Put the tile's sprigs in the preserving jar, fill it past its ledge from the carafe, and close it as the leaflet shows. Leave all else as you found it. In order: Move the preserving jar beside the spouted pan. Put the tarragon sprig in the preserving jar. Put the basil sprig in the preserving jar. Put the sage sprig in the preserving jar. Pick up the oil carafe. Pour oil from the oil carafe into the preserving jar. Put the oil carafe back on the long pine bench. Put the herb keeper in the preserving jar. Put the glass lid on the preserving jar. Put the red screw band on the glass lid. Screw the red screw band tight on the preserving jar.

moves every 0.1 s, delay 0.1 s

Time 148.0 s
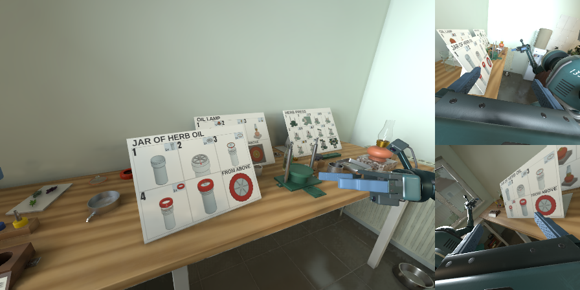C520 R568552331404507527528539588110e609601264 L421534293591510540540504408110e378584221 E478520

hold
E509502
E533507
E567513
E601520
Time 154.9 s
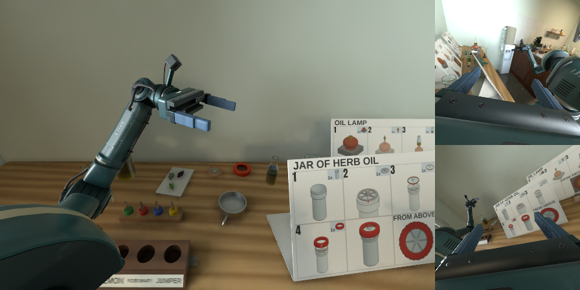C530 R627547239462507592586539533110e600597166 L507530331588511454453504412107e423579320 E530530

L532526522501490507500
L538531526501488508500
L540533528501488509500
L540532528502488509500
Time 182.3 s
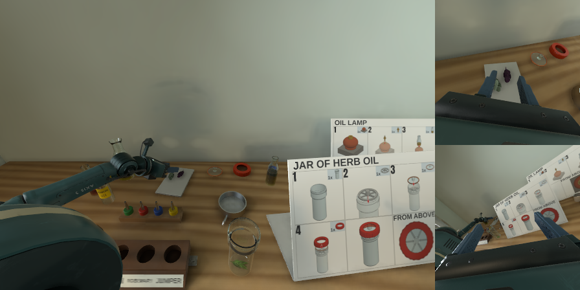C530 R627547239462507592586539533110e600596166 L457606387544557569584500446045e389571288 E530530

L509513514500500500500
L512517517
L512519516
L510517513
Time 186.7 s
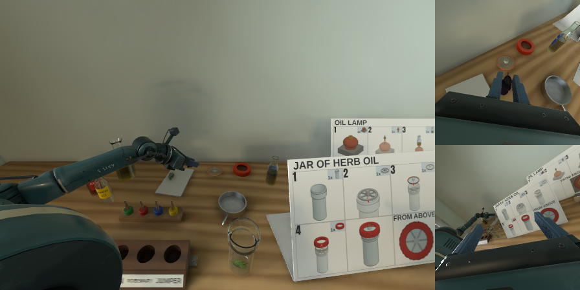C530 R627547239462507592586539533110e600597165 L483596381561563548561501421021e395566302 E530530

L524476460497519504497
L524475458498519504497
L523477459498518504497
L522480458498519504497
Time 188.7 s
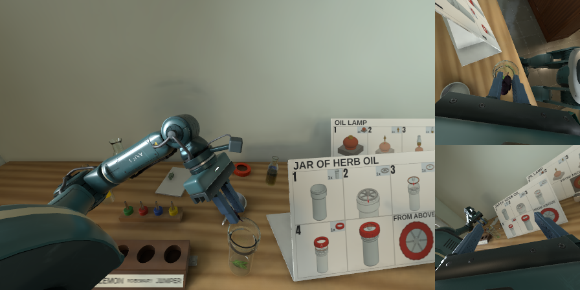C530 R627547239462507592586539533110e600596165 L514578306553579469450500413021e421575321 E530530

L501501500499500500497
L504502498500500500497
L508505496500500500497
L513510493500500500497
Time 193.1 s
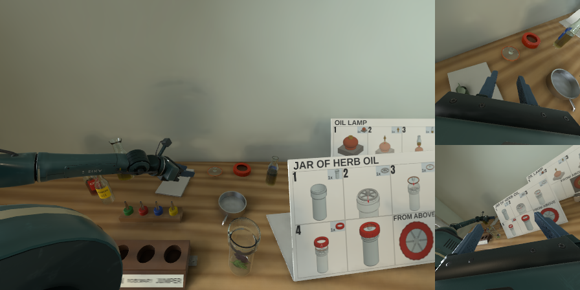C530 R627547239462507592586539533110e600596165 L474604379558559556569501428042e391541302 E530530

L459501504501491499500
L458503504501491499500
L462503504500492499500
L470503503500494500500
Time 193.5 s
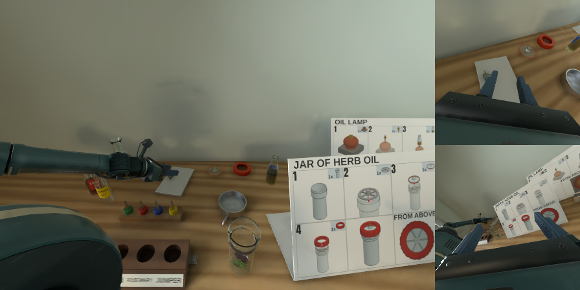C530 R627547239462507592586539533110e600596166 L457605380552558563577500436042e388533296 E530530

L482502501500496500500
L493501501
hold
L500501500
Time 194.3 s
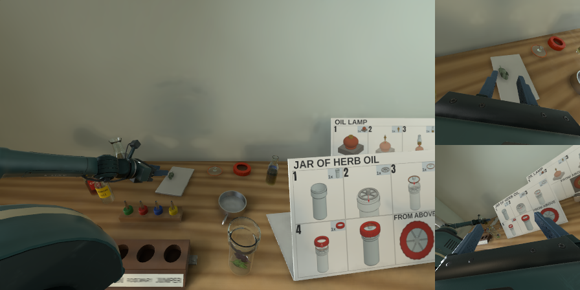C530 R627547239462507592586539533110e600596165 L448606381548558566581500441042e387533293 E530530

L505497504497490502496e500506503
L504497505495485502500e501506505
L503498504495483502500
L500500502496482502500
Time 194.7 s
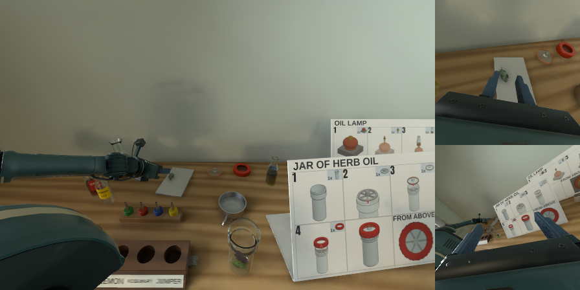C530 R627548239462507592586539533110e600596166 L449605383535562570590499456036e386537293 E530530

L500499501496482502500
L500500501496482502500
L503500501495482501500
L505499500495484501500
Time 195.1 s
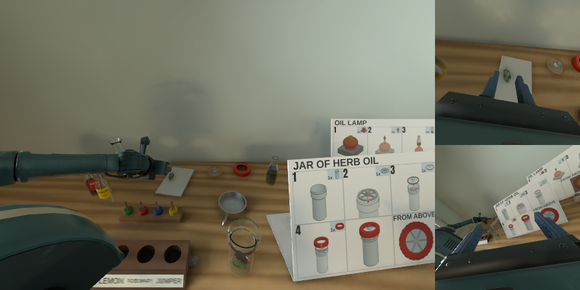C530 R627547239462507592586539533110e600597166 L449605383514567573598500481036e388541297 E530530

L505499500496488501500
L504499500497492501500
hold
hold
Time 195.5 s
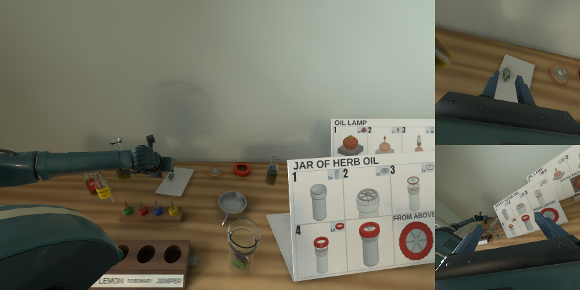C530 R627547239462507592586539533110e600597166 L451605383503571571600500496036e391546302 E530530

hold
L500504503
L500509507
L501517513
L500522517
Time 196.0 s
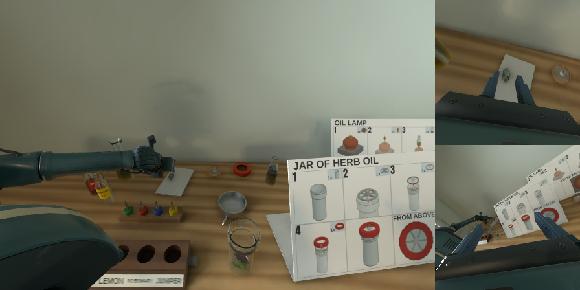C530 R627547239462507592586539533110e600597166 L451606385502571571600500497036e392547303 E530530

L500523517
L500521513
L501517508
L500512505
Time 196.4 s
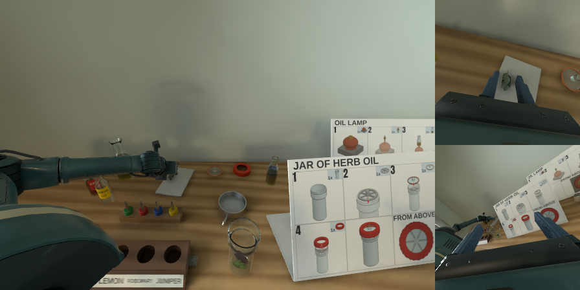C530 R627547239462507592586539533110e600597165 L452615391502571570600500497036e396553307 E530530

L500508503
L500506502
hold
hold
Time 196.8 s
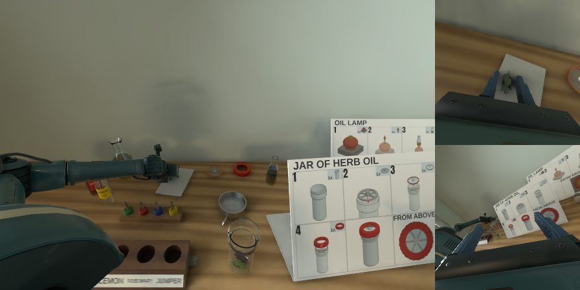C530 R627547239462507592586539533110e600597166 L452620393502571570600500497036e397555308 E530530

L500500500500499500497
hold
L500500500500500500497
hold
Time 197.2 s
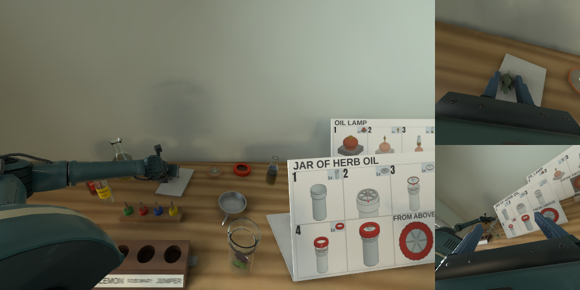C530 R627547239462507592586539533110e600597166 L452620393502571570600500497033e397555309 E530530

L500499500500500500497
L500500500
L500500500500500500497
hold
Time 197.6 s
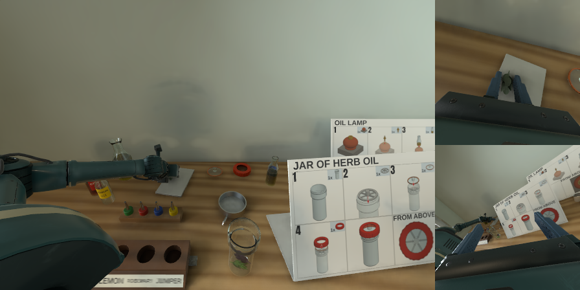C530 R627547239462507592586539533110e600597166 L452620393502571571600500497027e397555309 E530530

L500500500500500500497
hold
L500500500500500500497
hold
L500500500500500500497
L500500500500500500497
L500500500500500500497
L500500500500500500497
L500500500500500500497
L500499500500500500497
L500495499500500500497
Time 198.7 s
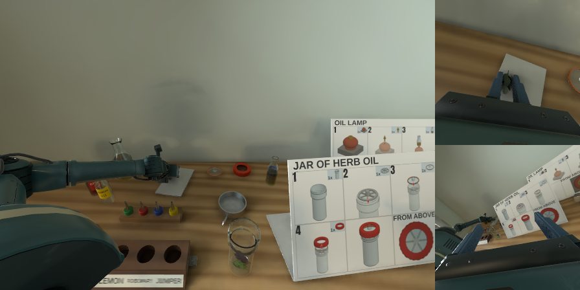C530 R627547239462507592586539533110e600597166 L452620393502571570600500497021e397555309 E530530

L500489498500500500497
L502480495500501500497
L505473492500503500497
L512471486499507500497
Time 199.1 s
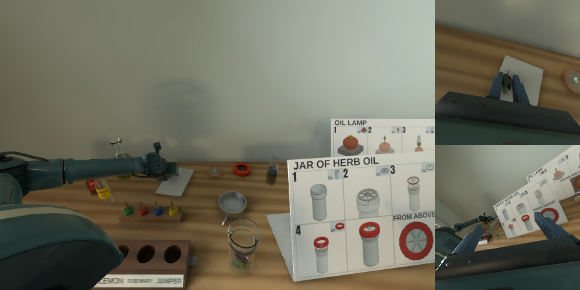C530 R627547239462507592586539533110e600597165 L452615392502571570600500497021e396553307 E530530

L519471480498512501497
L526471475497516501497
L530473472497518501497
L532473472497519501497
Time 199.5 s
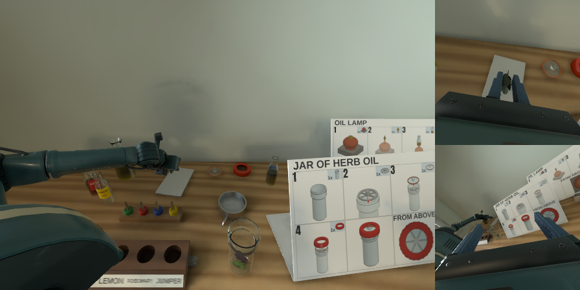C530 R627547239462507592586539533110e600597166 L458604385510572569599501484021e393548304 E530530

L531473472497519501497
L532473471497520500497
L531473470497520501497
L530474471497520501497
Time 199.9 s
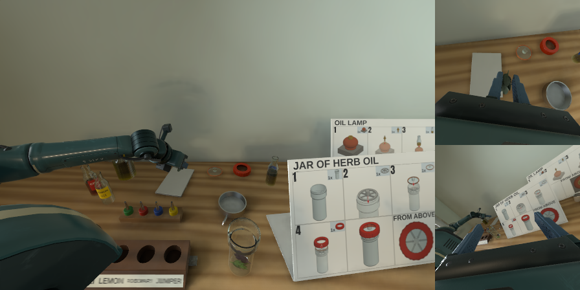C530 R627547239462507592586539533110e600597166 L472592372529575559589501455021e391545302 E530530

L530477471496519501500
L527482472497519501497
L524487473498520502500
L521491475498520502497
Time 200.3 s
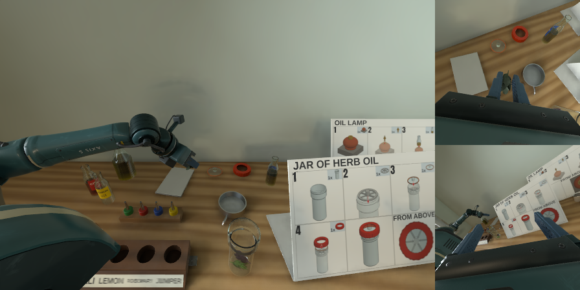C530 R627547239462507592586539533110e600597166 L484582359542579546573501432021e393546304 E530530

L520493475498519502500
L519494475498519503497
L519494474498520503500
L519494474498520502500e510503512
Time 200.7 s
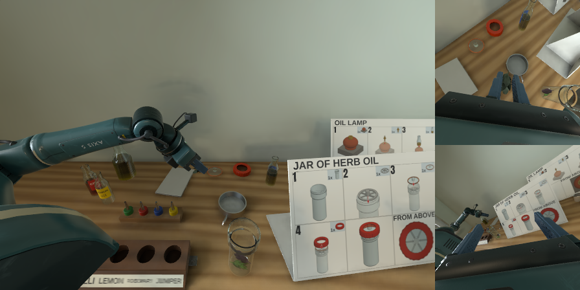C530 R627547239462507592586539533110e600597166 L493579348550581531551501414021e396548308 E530530

L519494474498519502500
L518495474499519503500
L518496472499520503500
L517498468499519503500
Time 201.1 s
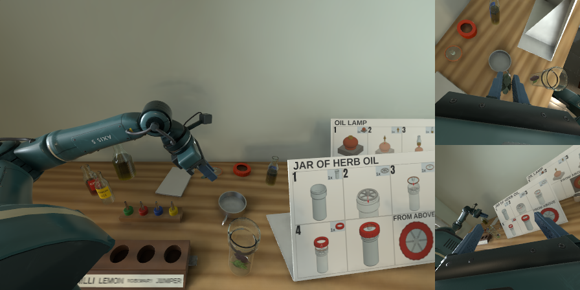C530 R627547239462507592586539533110e600597166 L500576339553584516528501404021e401550313 E530530

L515500465499519503500
L515502462499519502500
L514503460500519502500
L513504460500518503500
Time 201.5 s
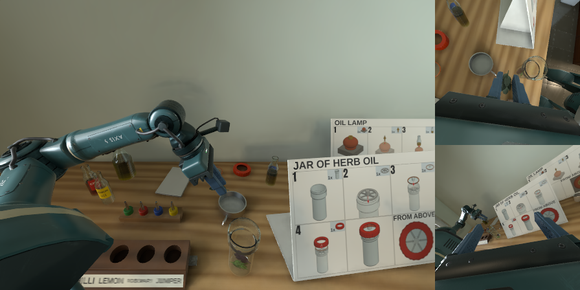C530 R627547239462507592586539533110e600597166 L507576323551586499496501400021e408552319 E530530

L513504463500517503500
L510503472500514502500
L506501482500509501500
L503500491
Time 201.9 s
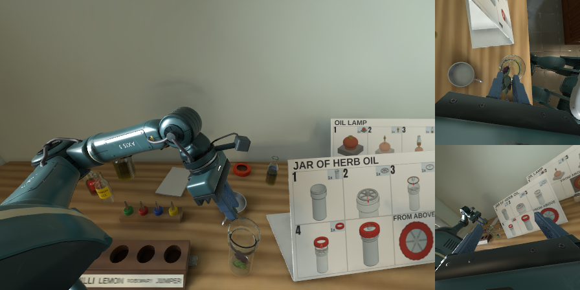C530 R627547239462507592586539533110e600597165 L512578308546588487472501404021e417555325 E530530

hold
hold
L500500501500501500500
hold
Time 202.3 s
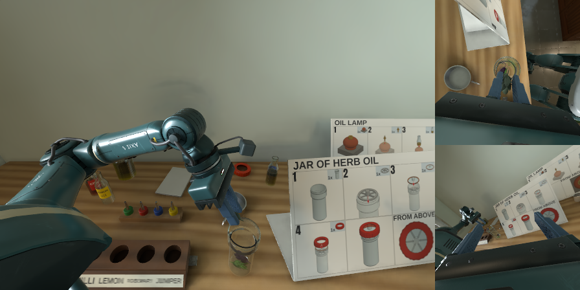C530 R627547239462507592586539533110e600597166 L513578305545588486469500405021e419556326 E530530

hold
L504503498
L509506496e509501504
L514511495e514504506
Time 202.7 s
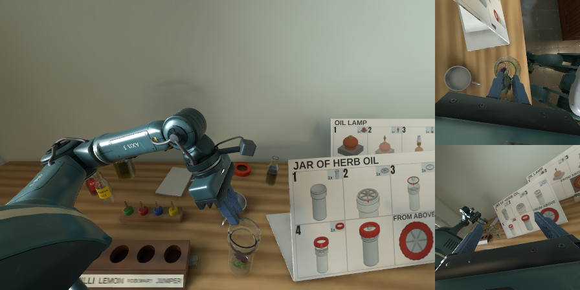C530 R627547239462507592586539533110e600597166 L514578305545588485468500405021e420556326 E530530

L517515495e517508506
L513520496e511511503
L507521498
L502518499
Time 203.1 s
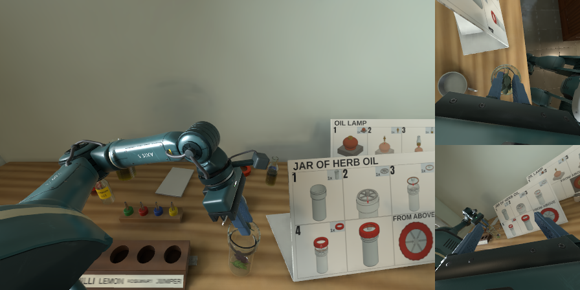C530 R627548239462507592586539533110e600597166 L519583303544588485468500405021e426559328 E530530

L500511500500500500514
L500506500
hold
hold
